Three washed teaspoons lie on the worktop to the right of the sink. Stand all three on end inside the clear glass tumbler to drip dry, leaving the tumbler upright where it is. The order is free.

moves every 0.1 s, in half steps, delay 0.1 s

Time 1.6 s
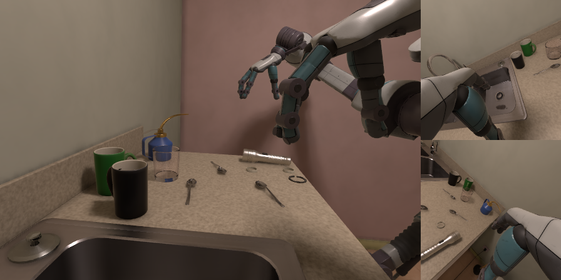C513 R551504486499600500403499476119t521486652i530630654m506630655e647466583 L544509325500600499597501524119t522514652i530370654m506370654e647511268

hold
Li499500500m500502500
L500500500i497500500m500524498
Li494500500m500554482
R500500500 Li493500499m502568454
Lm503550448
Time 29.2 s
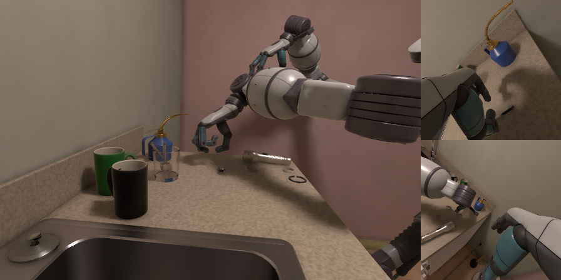C513 R564486507499600499403499476119t521486652i530630654m506630655e652489592 L506554437504597476595504532010t524464633i526420636m509445592e584506357

L507530505530496507500
L503518501522498505500
L500514500514500502500
hold
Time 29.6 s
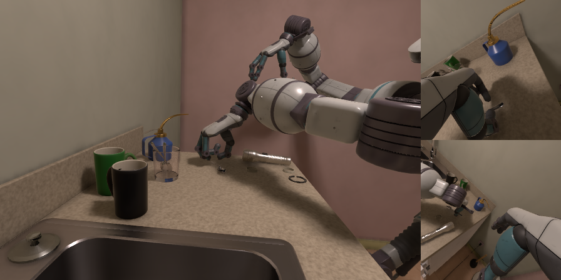C513 R564486507499600500403499476119t521486652i530630654m506630655e652489592 L507560439500600497594501535010t524464633i526420636m509445592e585516348

hold
hold
hold
L502504499500498500500
L502508499
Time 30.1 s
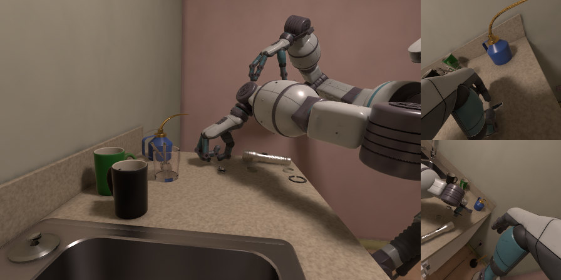C513 R564486507499600500403499476119t521486652i530630654m506630655e652489592 L507561439500600500594500535010t524464633i526420636m509445592e585517346

L503512501500498500500
L502510499500498500500
L502510499
L502510499
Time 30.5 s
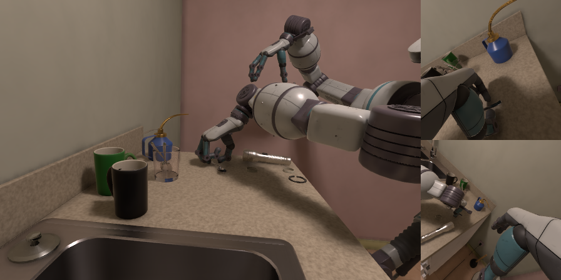C513 R564486507499600500403499476119t521486652i530630654m506630655e652489592 L508563439500600500593500536010t524464633i526420636m509445592e585518346

L502510499
L500510500
L500512500
L500500500
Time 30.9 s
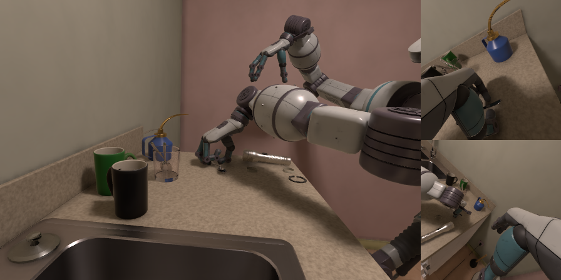C513 R564486507499600500403499476119t521486652i530630654m506630655e652489592 L508564439499600500593501536010t524464633i526421635m509445592e585519346

hold
hold
hold
hold
hold
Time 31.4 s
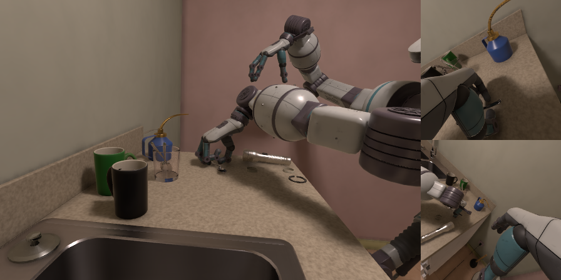C513 R564486507499600500403499476119t521486652i530630654m506630655e652489592 L508564439500600500593500536010t524464633i526420635m509445592e585519346

L501500502t500496500i500503500
Lt500494500i501505500
hold
Li501505500
Lt500498500i500505500
Lt500498500i500505500
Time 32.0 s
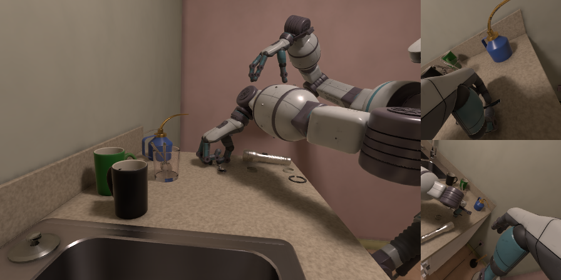C513 R564486507499600500403499476119t521486652i530630654m506630655e652489592 L508564439500600500593500536002t524458633i527425635m509445592e585519346

Lt500497500i500505500
Lt500497500i501505500
Lt500496500i501505500
Lt500496500
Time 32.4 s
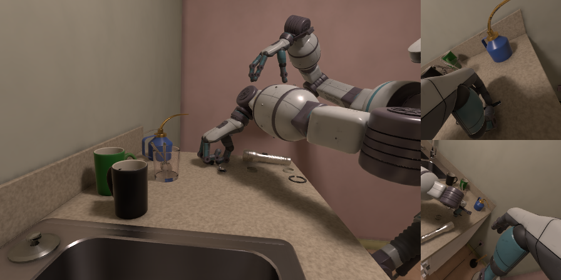C513 R564486507499600500403499476119t521486652i530630654m506630655e652489592 L508564439500600500593500536000t524455633i527432635m509445592e585519346

L500502500t500500499i500501499
Lt500497498i500503498m500500499
Lt501495496i501505496m500501496
Lt501493497i501506497
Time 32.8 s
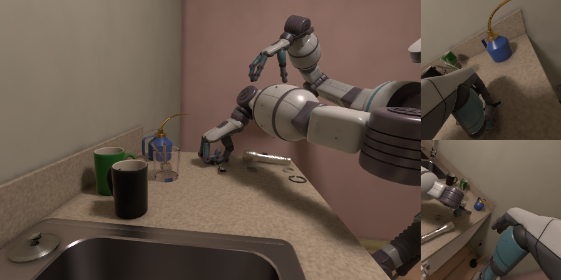C513 R564486507499600500403499476119t521486652i530630654m506630655e652489592 L508564439500600500593500536000t524455633i528433635m509445592e585519346

Lm500500496
Lt501493497m500500496
L500500500m500500496
L500496500m500500496
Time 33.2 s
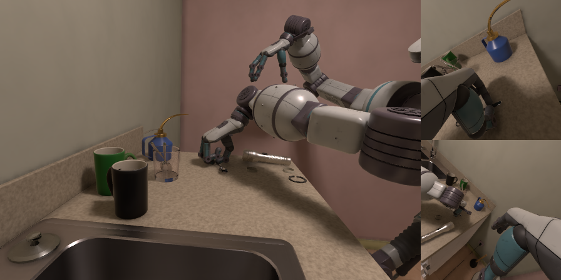C513 R564486507499600500403499476119t521486652i530630654m506630655e652489592 L508564439500600500593500536000t524454633i528434635m509446587e585519346

L500490500503498501500
L500482500505494502500m500500496
L501474497510490506500
L501466497516486510500i501506497m500500496
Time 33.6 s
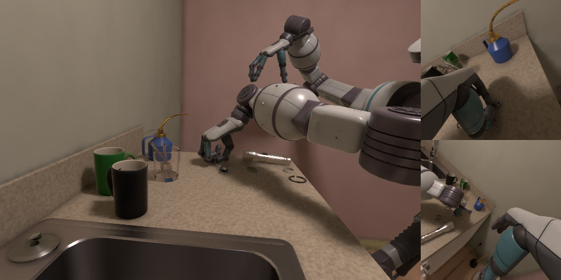C513 R564486507499600500403499476119t521486652i530630654m506630655e652489592 L508562439499600502593500538000t524454633i528434635m509446583e585519346

L501460497520482514500
L502456499522478518500m500499498e506502479
L502454499523478520500e506500479
L499452498523478520500e506504481
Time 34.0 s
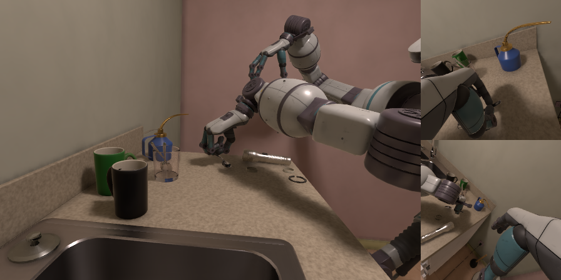C513 R564486507499600500403499476119t521486652i530630654m506630655e652489592 L508554439489598514587503549000t524454633i528434635m509446579e586520342

L495450494521478521500e505504484
L488452490521478521500e505502487
L479452484520478523500e505504484
L468452476519480524500e505502484
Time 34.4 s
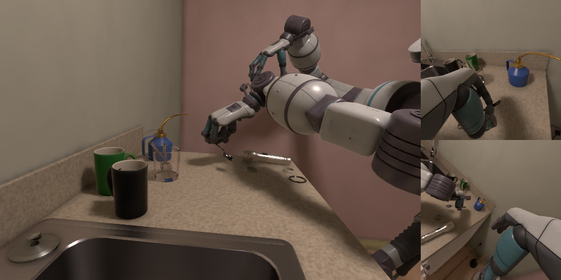C513 R564486507499600500403499476119t521486652i530630654m506630655e652489592 L506544439471592526578507562000t524454633i528434635m509445579e588520338

L460454468517480525500e505502484
L453452463517480525500e505502484
L450452462515480526500e505500487
L447452459514480529500e504500489
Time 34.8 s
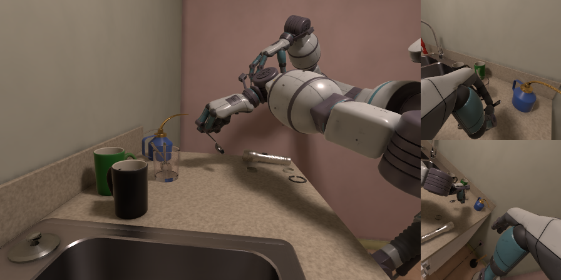C513 R564486507499600500403499476119t521486652i530630654m506630655e652489592 L497534433452582532567510574000t524454633i528434635m509445579e589521335

L447452459514480529500e503500492
L446454458512480530500e502500495
L447458459512480530500e500502500
L447464459510480530500e499504503
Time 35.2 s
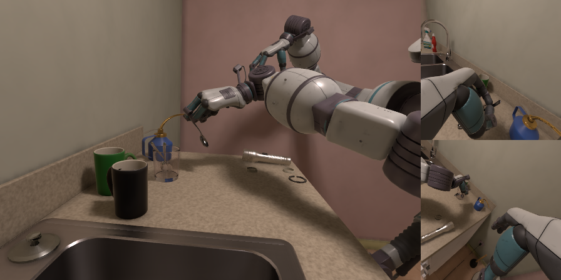C513 R564486507499600500403499476119t521486652i530630654m506630655e652489592 L486523425433567532553514583000t524454633i528434635m509445579e589520334

L450470462508480530500e498508505
L452478466506482530500e497510508
L459484471505484529500e496512511
L468490476506486526500e498514510
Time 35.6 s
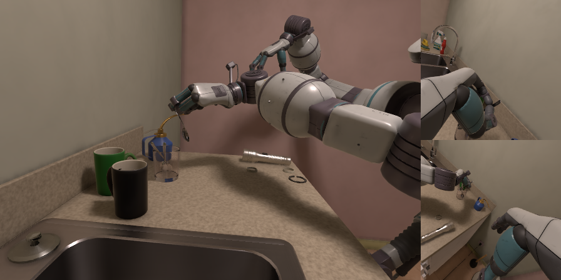C513 R564486507499600500403499476119t521486652i530630654m506630655e652489592 L475516417417550525539518591000t524454633i528433635m509445579e589522335

L479496484503488519500
L487500491502492513500
L494502496501496506500
hold
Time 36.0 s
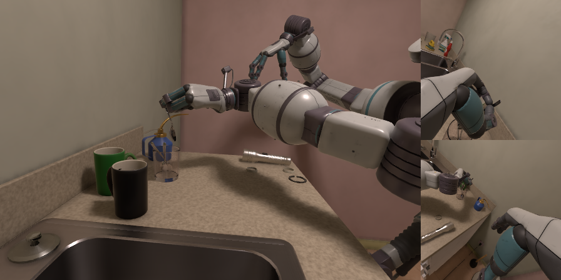C513 R564486507499600500403499476119t521486652i530630654m506630655e652489592 L469514413410538519529520594000t524454633i528434635m509445579e588524336

hold
L504508500496500502500
L507520501493500504500
L508536503488500503500
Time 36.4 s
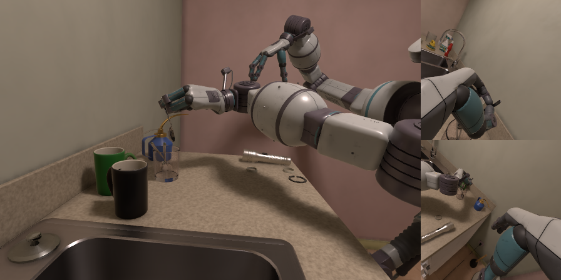C513 R564486507499600500403499476119t521486652i530630654m506630655e652489592 L469514412409537519528521594000t524454633i528433635m509445579e589524336

L507546505485500505500e500510500
L506554508487500504500e502514499
L504554507490500503500e500520504
L502552504e502524504
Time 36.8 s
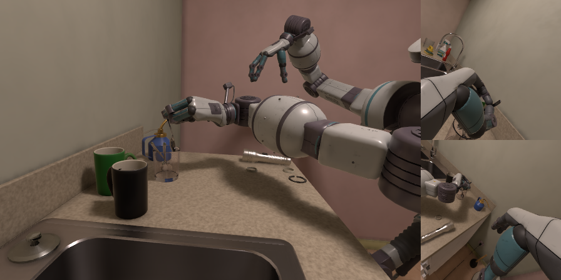C513 R564486507499600500403499476119t521486652i530630654m506630655e652489592 L471523413408535516527530592000t524454633i528433636m509445579e589527336

L501548502e503524501
L500540500e503520501
L500534500
L500522500
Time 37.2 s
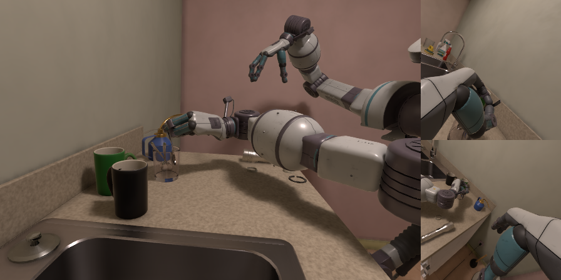C513 R564486507499600500403499476119t521486652i530630654m506630655e652489592 L471533414408535515527532591000t524454633i528433636m509445579e589532336

L500516500
L500508500
hold
L500502500
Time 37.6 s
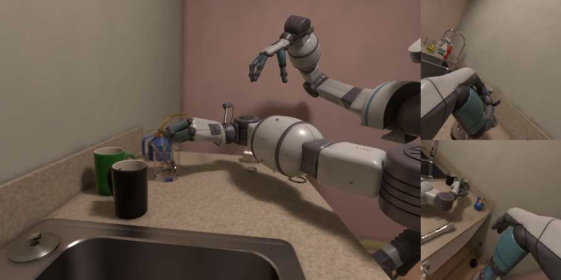C513 R564486507499600500403499476119t521486652i530630654m506630655e652489592 L471536414408535515527532591000t524454633i528433636m509445579e590534336

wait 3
L502500499t500497498i500503498
L504500500t500501500i500501500
Li500499500
L504498500t500501500
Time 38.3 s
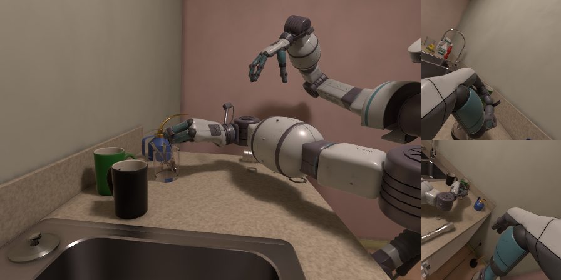C513 R564486507499600500403499476119t521486652i530630654m506630655e652489592 L471537414408535515527532591000t524454633i528433636m509445579e590535336

L504500498t500501500i500498500
L504498498t500502500i500497500m500500501
L506492499t500505500i499493500m500501504
L511482499t500508500i499490500m500501508e499484494
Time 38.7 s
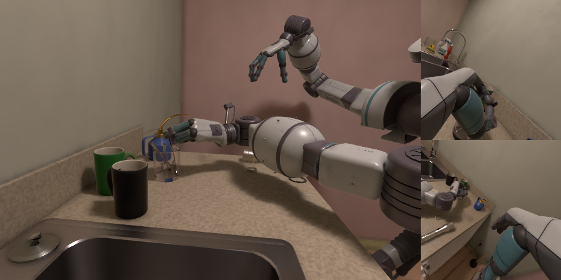C513 R564486507499600500403499476119t521486652i530630654m506630655e652489592 L472537414408535515527532591000t524455633i528432636m509445579e590535336

L521466497t500511500i498488500m500502509
L528448493t500511500i498488500m500500508
L537430493t500510499i498489500m500499506e505470478
L541420493t500510502i499489499m500499504e503458479
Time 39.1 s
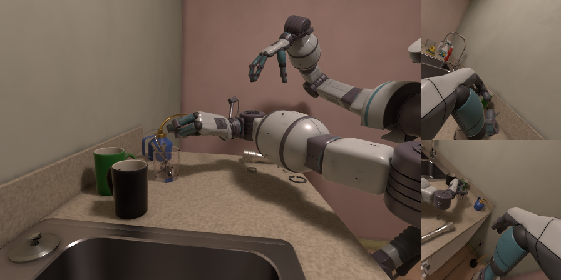C513 R564486507499600500403499476119t521486652i530630654m506630655e652489592 L476530413408535515527532591013t524466633i526419636m509447588e590531333

L541422493t500508502e502458481
L535436494t500505501e502468486
L523456498t500501499m500500501e502478490
L513472498
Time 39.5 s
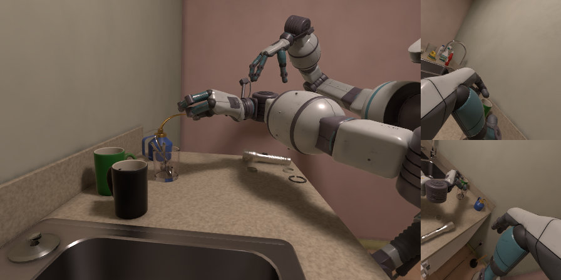C513 R564486507499600500403499476119t521486652i530630654m506630655e652489592 L484515412408535515527532591029t524476635i525408635m509446592e591524329

L504490500t500500499
L502496499
hold
hold
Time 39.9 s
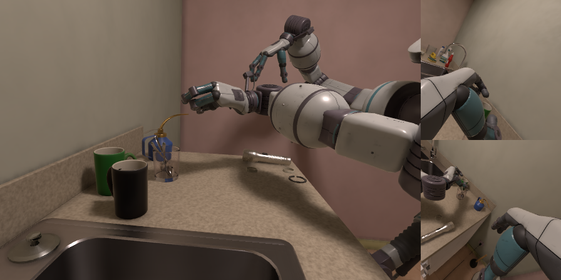C513 R564486507499600500403499476119t521486652i530630654m506630655e652489592 L486512411408535515527532591029t524476633i525408635m509446593e591522328

hold
hold
hold
hold
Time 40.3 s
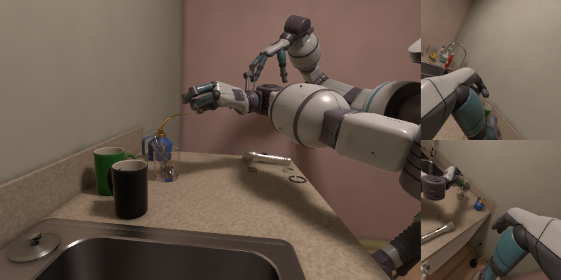C513 R564486507499600500403499476119t521486652i530630654m506630655e652489592 L486511411408535515527532591029t524476633i525408635m509446593e591522328

hold
hold
hold
hold
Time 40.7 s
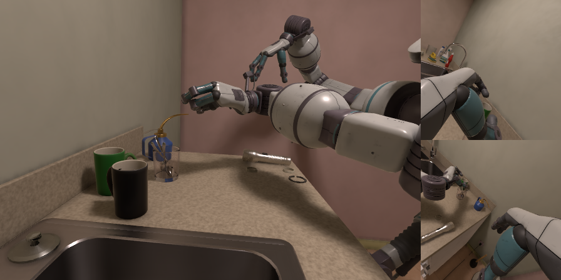C513 R564486507499600500403499476119t521486652i530630654m506630655e652489592 L486512411408535515527532591029t524476633i525408635m509446593e591522328

done
